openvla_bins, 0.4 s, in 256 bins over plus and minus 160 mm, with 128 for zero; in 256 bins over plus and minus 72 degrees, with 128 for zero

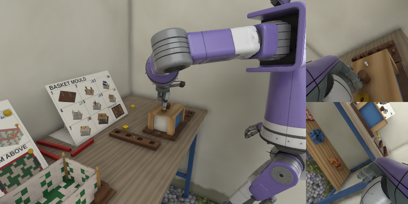R 581 206 1018, -10 74 67, -95 -27 16, 96, tips 15 -12 123, 21 106 124, 4 106 125, -13 107 122. L 57 18 932, -4 89 45, -6 44 -89, 34, tips 15 -23 124, 24 -72 126, 6 -71 126, -10 -40 66. Base. Camera 1303, 4 -93 -36

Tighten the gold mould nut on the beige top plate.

128 128 128 128 128 128 255 128 128 128 128 128 128 128 128 128 128 128 128 128 128 128 130 86 112 90 128 128 128 128 128 128 128 128 128 128 128 128 128 128 128
